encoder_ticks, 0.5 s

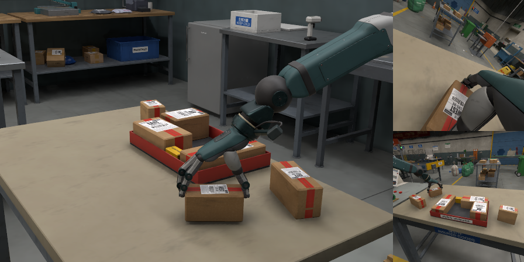R joints -77 72 46 22 12, 218 774 916, -12 8 -99, 39 92 3, 96, tips 16 -18 119, 21 112 121, 4 111 122. Torso joints 702. Base. Camera -597 1180 1358, 86 -39 -32, -41 -91 1
1174,2869,2575,2302,2190,96,16,-18,119,21,112,121,4,111,122,702,0,0,2048

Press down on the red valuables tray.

1162,2689,2774,2282,2190,96,15,0,124,20,95,126,4,102,123,702,0,0,2048
